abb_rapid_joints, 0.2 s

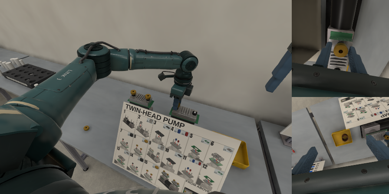R joints 135 35 -104 99 -52 97 -118, 394 -137 477, 0 0 -100, 0 100 0, 110. L joints 91 24 -97 76 93 -84 -41, 541 116 215, 0 0 -100, 100 -5 0, 37. Torso joints 456. Base. Head 29 40. Camera 104 41 613, 67 37 -64, 48 -88 0
T_ROB_R: MoveAbsJ [135.0,34.9,-104.0,99.1,-52.3,97.4,-117.9], vmax, fine, tool0;
T_ROB_R: g_MoveTo 110.0;
T_ROB_L: MoveAbsJ [91.4,24.0,-97.5,76.0,93.0,-83.8,-40.9], vmax, fine, tool0;
T_ROB_L: g_MoveTo 37.4;
Set_torso [455.5];
Set_base [0.0,0.0,0.0];
Set_head [28.6,40.1];

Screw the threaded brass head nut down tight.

T_ROB_R: MoveAbsJ [135.3,34.8,-104.1,98.9,-52.0,97.4,-118.1], vmax, fine, tool0;
T_ROB_L: MoveAbsJ [92.2,24.0,-98.5,76.0,93.9,-83.2,-12.5], vmax, fine, tool0;
Set_torso [454.1];
Set_base [0.0,-0.1,0.0];
